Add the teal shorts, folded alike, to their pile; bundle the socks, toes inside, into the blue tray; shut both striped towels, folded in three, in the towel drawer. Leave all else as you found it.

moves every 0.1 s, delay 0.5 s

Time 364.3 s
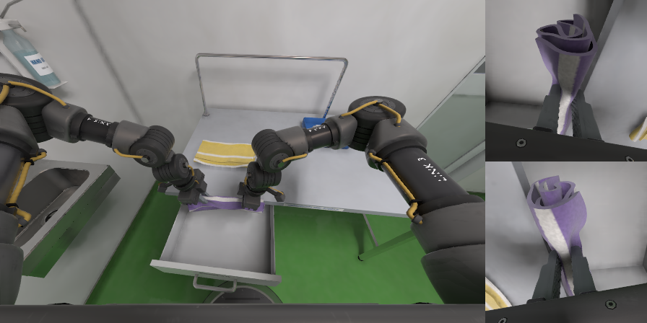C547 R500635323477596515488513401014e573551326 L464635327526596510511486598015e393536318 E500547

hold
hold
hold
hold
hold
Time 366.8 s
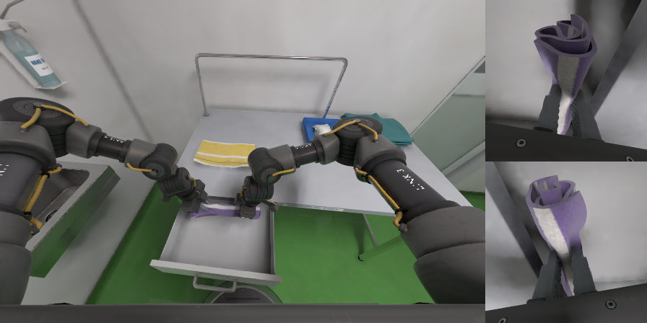C547 R498650322478596516489514402014e570563325 L462650326526596511511486598015e393547319 E500547

R499516488 L498516489
R499514487 L498514487
R499512485499500500500 L499512484
R499511482 L499511482499500500500
R499510480498500500500 L498510480498500500500
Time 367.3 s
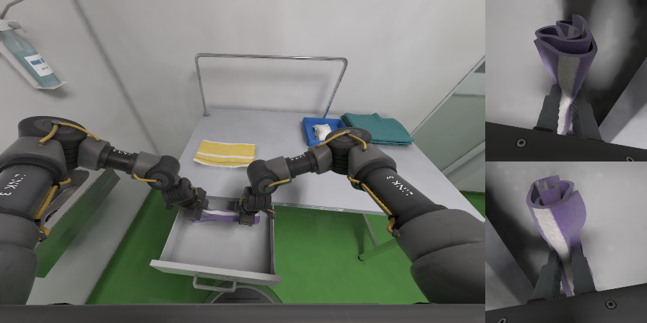C547 R497661320478596519489517402014e568572324 L462661324525596513511484598015e392560318 E500547

R498510480498499500500 L497510480497500500500
R498509478496500500500 L497509478496500501500
R498509477496500500500 L498508477496500501500
R499508477495500500500 L498508477495500501500
R499509479495500500500e498508497 L498509479495500501500e502507500
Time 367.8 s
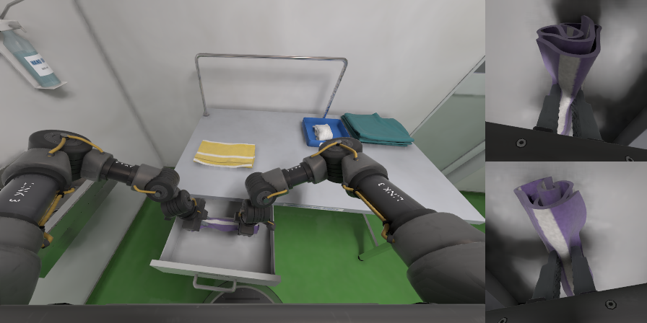C547 R497667313478596518489516402014e566577322 L461666317525596512511485598015e391565317 E500547

R499510487493500501500e503507497 L498511487493500501500e504504501
R500513495492500501500 L499513495492500501500e505504502
R501515504492500501500 L500515504492500501500e506505502
R501515509493500501500 L501515509494500500500e507505502
R501512510 L501512510496500500500e506506501
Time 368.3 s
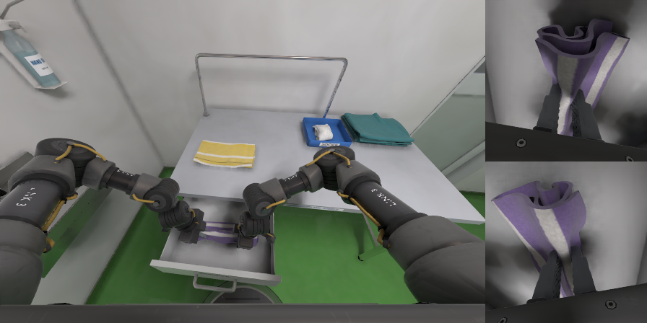C547 R496671302478597511489509401014e564583320 L460671306524597506511491599015e391570316 E500547

R501509508 L500509508e504504501
hold
hold
hold
R501499504 L499501504
